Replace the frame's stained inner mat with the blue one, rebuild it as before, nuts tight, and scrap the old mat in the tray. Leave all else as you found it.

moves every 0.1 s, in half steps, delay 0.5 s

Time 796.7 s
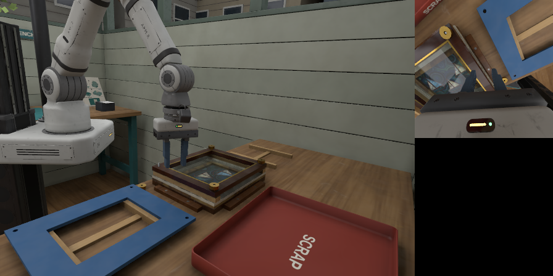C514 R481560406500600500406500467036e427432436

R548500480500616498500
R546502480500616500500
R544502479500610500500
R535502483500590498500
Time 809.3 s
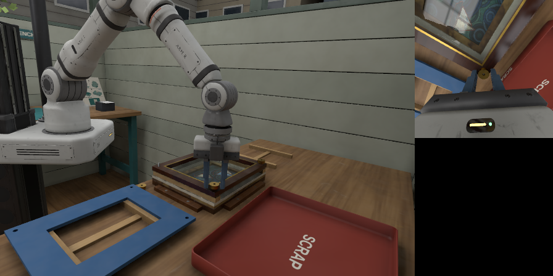C514 R507569394500600500599500485031e444450428

R500500502500622500500
R500500502500622500500
R500500500500624500500
R500500500500624500500
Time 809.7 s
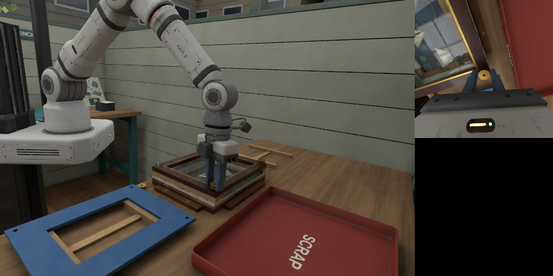C514 R507569394500600500550500413031e445450428

R500500500500624498500
R500500500500624498500
R498500500500624500500
R500498500502624500500
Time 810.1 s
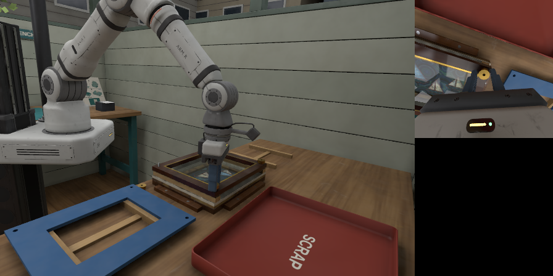C514 R506569394499600500453500412031e445450427

R500500500502624500500
R500500500500622500500
R500500500500622500500
R500500500500624498500
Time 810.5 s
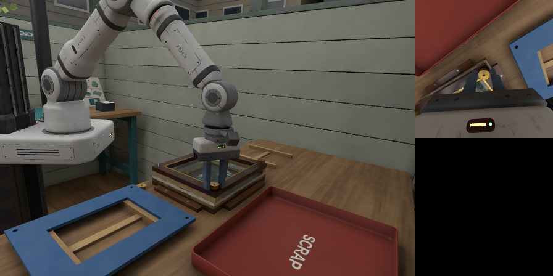C514 R506569394500600500402500482031e445450427

R500500500500608500489
R500498500500524500500
R500498500500434500500
R500500500500386500500
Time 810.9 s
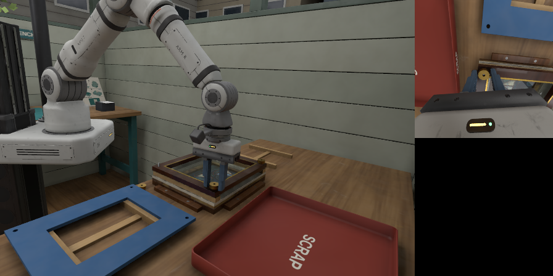C514 R506569394500600500424500565031e445450427

R500500500498376500500
R500500500498376500495
R500500500500376500500
R500500500500376500500
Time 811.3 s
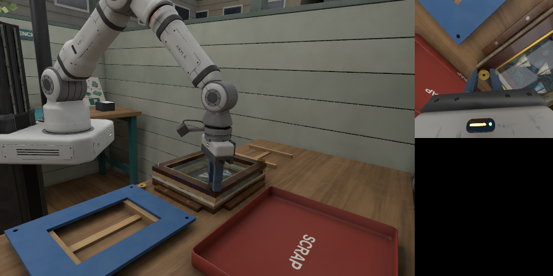C514 R507569394500600500465500594025e444450427

R500500500500376500500
R500500500500376500500
R500500500500378500500
R500500500500378500500
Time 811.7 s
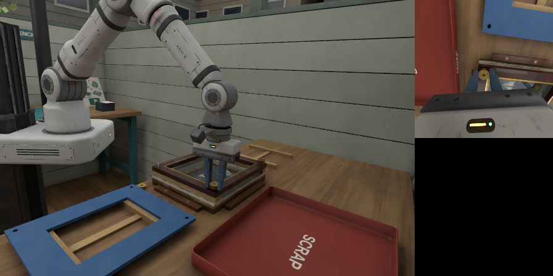C514 R507569394500600500403500525024e445450427

R500500500498376500500
R500500500498376500500
R500500500498376500500
R500500500500376500500
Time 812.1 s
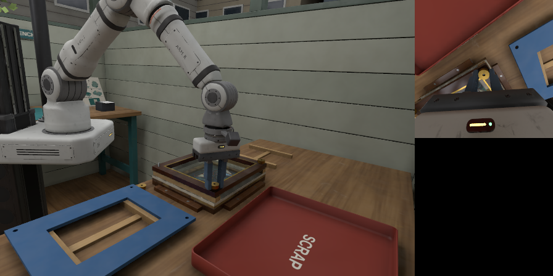C514 R506569394500600500420500440024e445450427

R500500500500376500500
R500500500498376500500
R500498500498376500500
R500498500498376500500
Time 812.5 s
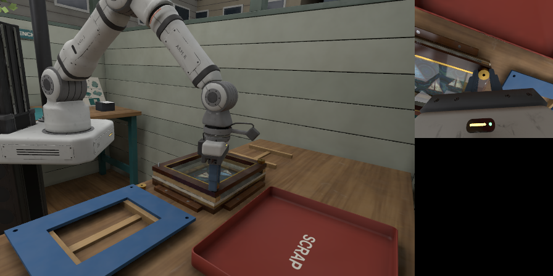C514 R506569394500600500497500400024e444450427

R500498500500376500500
R500498500500376500500
R500500500500376500500
R500500500498376500500
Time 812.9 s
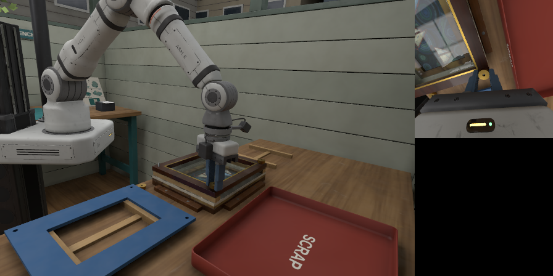C514 R506569394500600500569500427024e444450427

R500500500498386500500
R500500500500426500500
hold
hold
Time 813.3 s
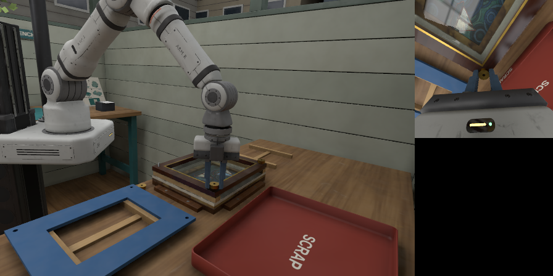C514 R506569394500600500600500508024e444450427

R500500500500500500500
R500500500500508500510
R500500500500550500508
R500500500500594500500
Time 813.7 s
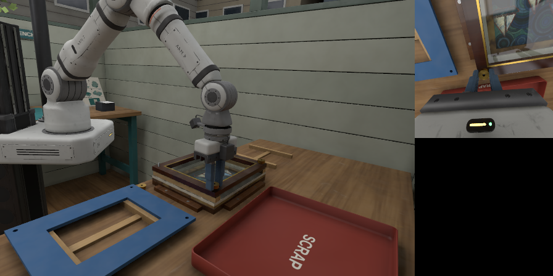C514 R506569394500600500567500574024e444450427

R500500500500618500500
R500500500500624500500
R500498500500624500500
R498500500500624500500
